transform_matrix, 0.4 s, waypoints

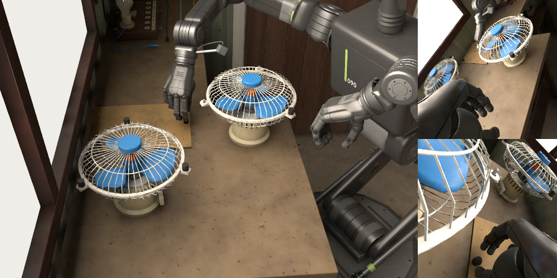R 523 -254 866, 0 0 -100, 71 71 0, 26, tips 15 26 125, 23 67 125, 7 67 125, -10 40 66, -22 39 59. L 381 197 1033, 0 0 -100, -44 90 0, 25, tips 15 -27 125, 21 -67 125, 5 -66 126, -12 -68 121, -27 -69 109. Base. Camera 997 760 1698, -37 -67 -64, -87 48 -1
right matrix: -0.706 0.708 -0.002 0.523 0.708 0.706 -0.001 -0.254 0.000 -0.002 -1.000 0.866; gripper: 0.026; thumb: 0.015 0.026 0.125; index: 0.023 0.067 0.125; middle: 0.007 0.067 0.125; ring: -0.010 0.040 0.066; little: -0.022 0.039 0.059
left matrix: -0.899 -0.438 -0.001 0.381 -0.438 0.899 0.004 0.197 -0.001 0.004 -1.000 1.033; gripper: 0.025; thumb: 0.015 -0.027 0.125; index: 0.021 -0.067 0.125; middle: 0.005 -0.066 0.126; ring: -0.012 -0.068 0.121; little: -0.027 -0.069 0.109
base: 0.000 0.000 0.000

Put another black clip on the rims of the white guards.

right matrix: -0.699 0.715 0.002 0.523 0.715 0.699 -0.002 -0.255 -0.002 0.000 -1.000 0.846; gripper: 0.027; thumb: 0.015 0.025 0.125; little: -0.021 0.040 0.059
left matrix: -0.901 -0.434 -0.001 0.381 -0.434 0.901 0.000 0.198 0.001 0.001 -1.000 1.032; gripper: 0.026; index: 0.021 -0.067 0.126; ring: -0.013 -0.067 0.121; little: -0.028 -0.069 0.109
base: 0.000 0.000 0.001
